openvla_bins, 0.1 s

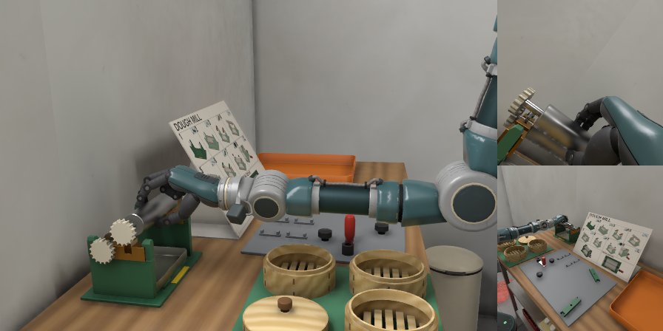R -177 83 917, -76 56 33, -61 -79 -5, 33, tips 16 21 124, 24 69 125, 6 69 125, -10 43 56, -22 41 51. Base. Camera 429, -3 -97 -24

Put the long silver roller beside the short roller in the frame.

128 128 127 128 128 128 48 128 128 128 128 128 128 128 128 128 128 128 128 128 128 128 128 128 128
